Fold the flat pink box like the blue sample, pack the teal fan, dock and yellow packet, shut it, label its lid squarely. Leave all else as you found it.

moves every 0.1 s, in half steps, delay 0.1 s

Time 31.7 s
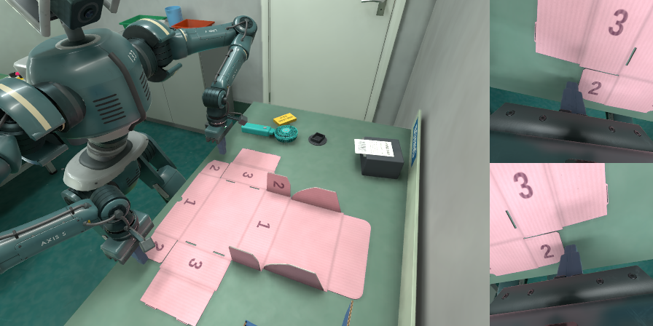C542 R420665344500600500461500408000e365594296 L464665448500600500461500408000e487582514

R502542504493500503500 L499542497507500497500e518516462
R502540504493500503500 L499538497507500497500e516516465
R499524502 L499522497
hold
R500514500500500500500 L498512499
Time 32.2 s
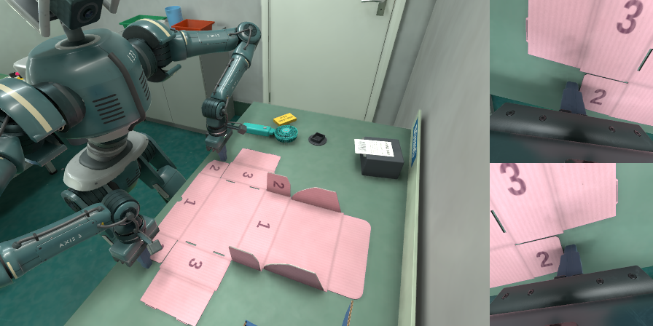C542 R420672345498600495461494408000e370599297 L464672447502600505461506408000e491586507

hold
hold
R505508512500508500500 L494508487500492500500
R508502521501516503500 L490502478501484503500
R509492524509516517500 L488492477506482517500
R505480512514514531500e541496501 L494480487513486533500
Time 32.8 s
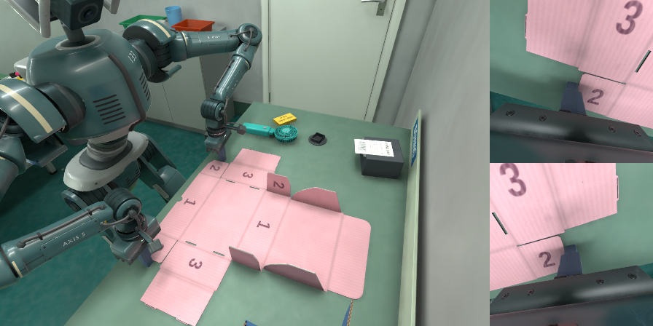C542 R420672347494600494455492411000e374601297 L463672446500600508467508406000e492587504

R505468515521504538500e549492504 L495468485513496545500
R508466518524494538500 L492466482508506545500
R507476520519494523500 L492476482503506530500
R505490515509498508500
hold
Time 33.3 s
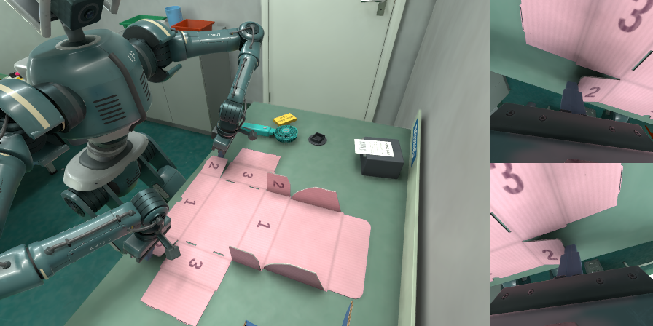C542 R421666348467594506456491410000e383600298 L462666444472594520465509407000e493584501

hold
R507486516518492492500 L494484483482508508500
R511470528533486487500 L490468473467514513500
R514464539540496484500 L485462463459502515500
R515468546541510482500 L480468456458488517500
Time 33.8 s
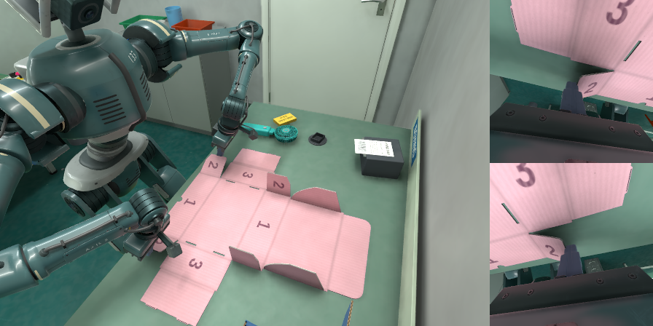C542 R422663350469594515461502408000e380599297 L462662442468594512460498409000e492583505

R517476554540518484500 L474476450462480517500
R519480553533520487500 L477480449469480514500
R522490550521514489500 L480490451477486507500e499504502
R523500544509508489500 L486502452485492498500
R524514542492500486500 L486514452497500486500
